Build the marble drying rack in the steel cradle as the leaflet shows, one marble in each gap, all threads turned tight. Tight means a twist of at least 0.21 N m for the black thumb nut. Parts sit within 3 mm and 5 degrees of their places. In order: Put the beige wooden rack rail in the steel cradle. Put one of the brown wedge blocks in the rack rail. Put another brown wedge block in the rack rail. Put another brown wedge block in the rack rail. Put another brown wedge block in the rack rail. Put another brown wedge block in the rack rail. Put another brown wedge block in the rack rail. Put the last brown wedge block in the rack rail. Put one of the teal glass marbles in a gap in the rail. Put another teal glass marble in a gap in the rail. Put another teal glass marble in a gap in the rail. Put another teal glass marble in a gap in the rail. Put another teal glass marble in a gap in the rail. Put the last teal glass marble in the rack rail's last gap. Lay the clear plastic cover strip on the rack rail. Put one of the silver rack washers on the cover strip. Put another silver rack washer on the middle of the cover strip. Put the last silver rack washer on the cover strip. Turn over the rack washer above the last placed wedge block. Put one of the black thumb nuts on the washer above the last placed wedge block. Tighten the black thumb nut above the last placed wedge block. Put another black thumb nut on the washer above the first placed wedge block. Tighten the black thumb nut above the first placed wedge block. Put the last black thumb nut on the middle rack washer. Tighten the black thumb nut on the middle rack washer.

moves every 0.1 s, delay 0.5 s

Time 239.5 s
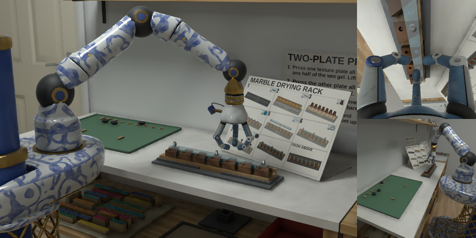C514 R535618637502600500591498542030t500477633i520512633m481511633e467514643

R448499533500485502500
R459504526500487502500
R473508518500491501500
R487507510
R496502503
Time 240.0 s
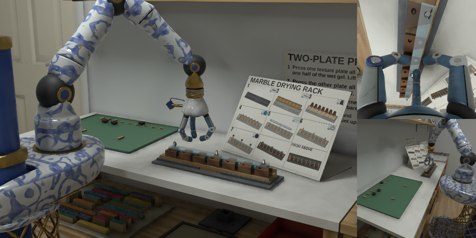C514 R508617655502600499575499566030t500477633i520512633m481511633e446500648

hold
hold
R501506501
R501512501
R501512501
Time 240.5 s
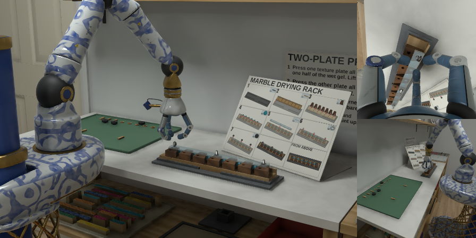C514 R495619663500600500566500575030t500477633i520512633m481511633e440498649

R501510500
R500509500
R500508500
R500505500
hold
hold
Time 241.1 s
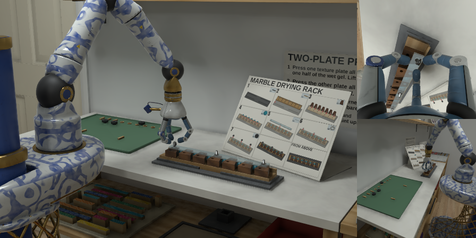C514 R495624663500600500566500575030t500477633i520512633m481511633e443500651

hold
Rt500506500i496497500m504498500
hold
Rt500506500i496497500m504498500
Rt500504500i496498500m504497500
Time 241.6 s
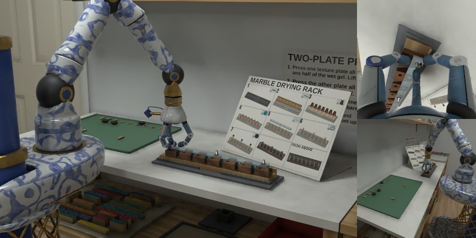C514 R495627663500600500566500575030t500477633i520512633m481511633e444501652

Rt500500499i498499499m502499499
Rt500501499i497499498m503498498
Rt500499500i499500500m501500500
Rt500501500i497499499m503499499
hold
hold
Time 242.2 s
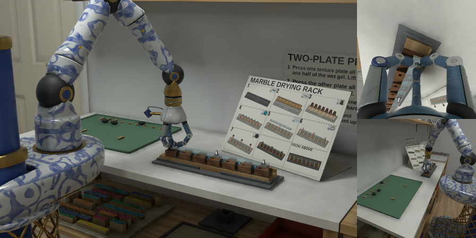C514 R495626663500600500566500575017t500484633i515508633m485508633e444501652

R500499500
R500498500m502499499
R500496500
R500493500
R500491501i498499499
R500490501
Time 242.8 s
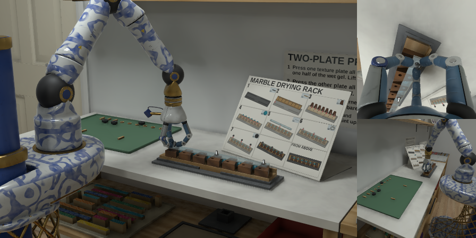C514 R495626663500600500566500575016t500485632i514508632m486508632e444501652

R501490500
R501490499
R500492500
R500496500
R500499500
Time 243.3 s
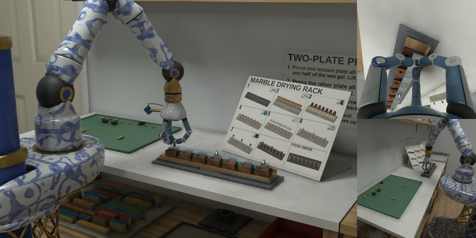C514 R495622664500600500566500575015t500485632i514507632m486507632e442499650

hold
hold
R490498510498500501500
R479497520497500503500
R472496527496500504500
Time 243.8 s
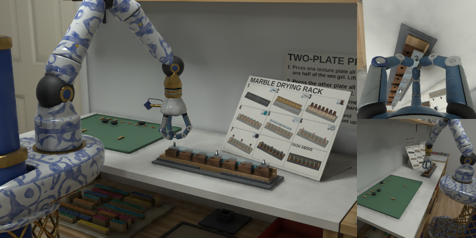C514 R495619663500600500566500575015t500485632i514507632m486507632e441498649

R469497530494500505500
R467502532493500506500e485509524
R466508533493500507500
R465511534493500507500
R465511534493500507500
R466511533493500507500
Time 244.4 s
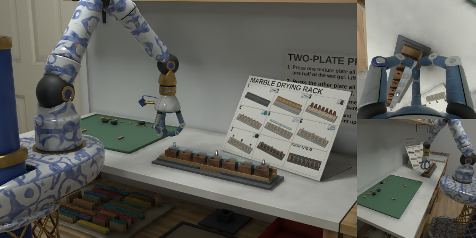C514 R484618674495600493566508575015t500485632i514507632m486507632e434498655

R467512532493500507500
R469514530495500505500
R472515526497500503500
R475516523499500502500
R479517520
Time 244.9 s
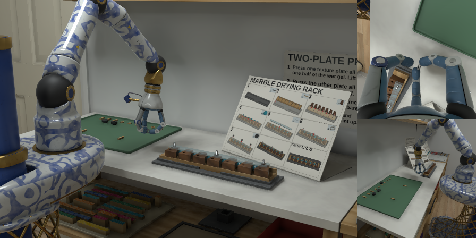C514 R465623692483596480564527572015t500485632i514507632m486507632e429507669

R485517514
R491515508
R496513503
R499511501
R501506500
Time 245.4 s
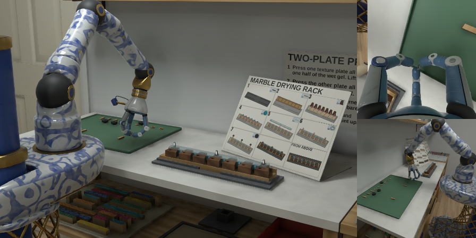C514 R450632706478594473562534571015t500485632i514507632m486507632e425516679

hold
hold
hold
R500501500
hold
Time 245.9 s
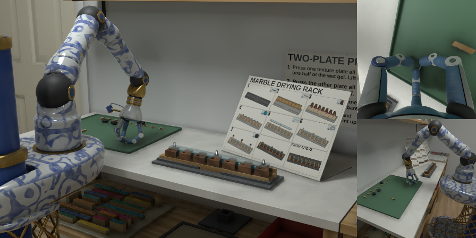C514 R448638708478594474562534571015t500485632i514507632m486507632e425520682

hold
hold
hold
Rt500497500i501502500m499502500
Rt500493500i505504500m495504500
Rt500493500i506504500m494504500
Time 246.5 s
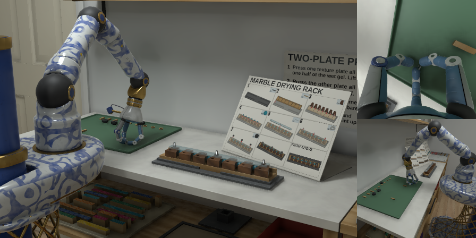C514 R448638708478594474562534571015t500485632i514507632m486507632e426520682

hold
Rt500498501
hold
hold
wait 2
R500496500e496499500
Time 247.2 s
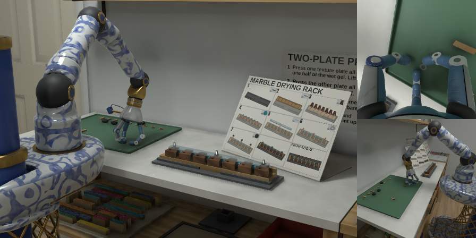C514 R448638708478594474562534571030t500477633i520511632m480511632e425520682

R500489500
R500485500502500499500
R501485501505500496500
R502487502508500493500
R502489502510500491500
R503490502511500490500
R503491502511500490500
R502492502509500492500
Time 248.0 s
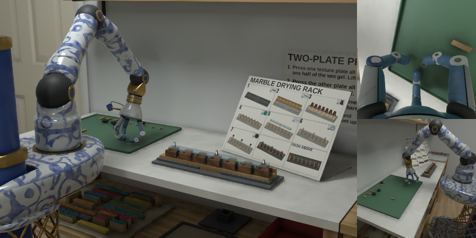C514 R448634708479595477562531572030t500477633i520511632m480511632e423515679

R502494502506500494500
R501496501504500496500
hold
hold
hold
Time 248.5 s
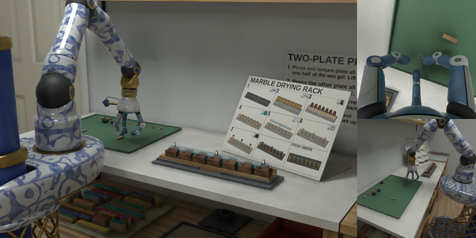C514 R450628710496600497566505575030t500477633i520511632m480511632e417505670

R501506500500501500500t500504499i498499500m502499500
R501512501t500506499i496498500m504498500
R501514501500501500500t500506500
R501514501500502500500i496498500m504498500
R501514501t500499500i499499500m501499500
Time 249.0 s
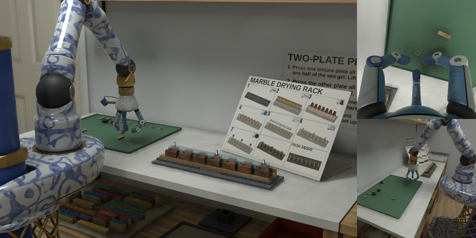C514 R450627711500600500566500575030t500477633i520511632m480511632e416504669

R501514501500501500500t500500499i497499499m503498499
R500515500i499500500m501500500
R500513500t500502499i498499499m502499499
R500508500
Rt500500501i500499500m501500500
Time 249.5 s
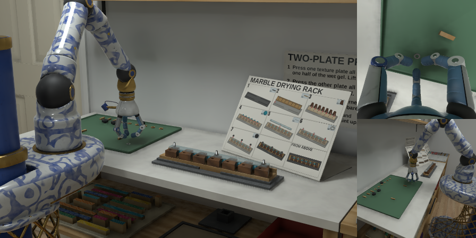C514 R451634711500600500568500574019t500483633i516509632m484509632e418508673

Rt500501500i498499499m502499499
R500500500
Ri497498499m503498499
Rt500502499i497498499m503498499
hold
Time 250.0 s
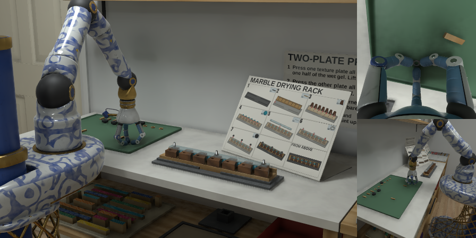C514 R451640711500600500568500573016t500484632i514508631m486508631e420511676

Rt500502499i498499499m502499499
Ri498499499m502499499
Rt500502499
hold
R500496500
R500492500
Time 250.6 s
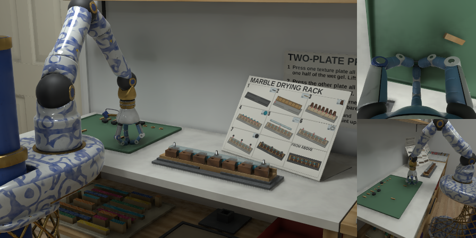C514 R451640711500600500568500573011t500485631i511506630m489506630e420511676

R500490500
R500490500
R501489500
R501488500
R500492500
hold
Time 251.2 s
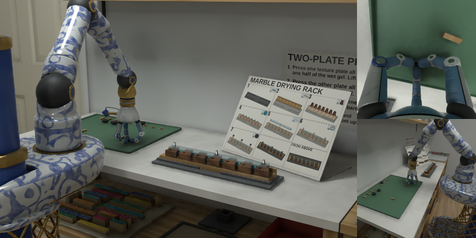C514 R451637711500600500568500573011t500486631i511507631m489506631e419509674

hold
R509497490
R520493479500501500500
R531488468500502500500
R538485460500503500500e516488481
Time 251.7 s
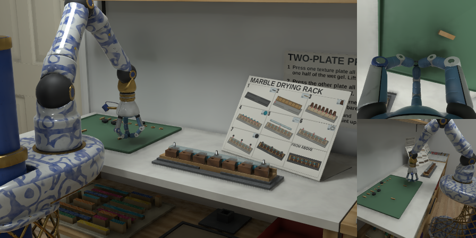C514 R451633711500600500568500573011t500486631i511507631m489506631e418507672

R542484456499503500500e517488479
R543485456499502500500m503499499e519490479
R543485455499502500500i498498499
R543484455499503500500
R542485456499503499500
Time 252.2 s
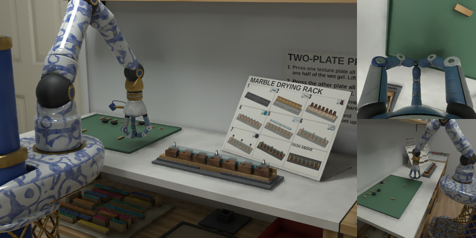C514 R463628698500600500570500571011t500486631i511507631m489506631e424502665

R540487458499503499500m502498498
R532494467
R522502477
R511504489
R503502497500501500500
